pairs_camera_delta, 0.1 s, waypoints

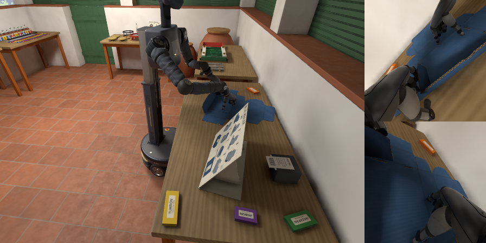R 356 -118 1506, 1 82 57, 87 -29 39, 61, tips 12 -6 125, 14 95 127, 7 45 65, -10 42 58, -22 41 53. L 278 -264 1664, 6 84 54, -88 -21 42, 24, tips 16 -20 106, 16 -74 107, 6 -44 73, -10 -40 65, -21 -39 59. Base. Camera 780, 0 -82 -57

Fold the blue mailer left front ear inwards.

R: position x=-3 y=+10 z=+6 rotation rx=-0.1 ry=-0.3 rz=+0.8 grip=-15 thumb thumb_x=+3 thumb_y=+12 thumb_z=+2 index index_x=+1 index_y=-7 index_z=+1 middle middle_x=+0 middle_y=+0 middle_z=+0 ring ring_x=+0 ring_y=+1 ring_z=+0 little little_x=+0 little_y=+0 little_z=-1 | L: position x=-4 y=+8 z=-11 rotation rx=-0.1 ry=+1.9 rz=+1.0 grip=-18 thumb thumb_x=+1 thumb_y=-13 thumb_z=-3 index index_x=+2 index_y=+13 index_z=-4 middle middle_x=+0 middle_y=+0 middle_z=-3 ring ring_x=+0 ring_y=+0 ring_z=-3 little little_x=+1 little_y=+0 little_z=-3 | base forward=+0 left=+0 turn_left=+0.0
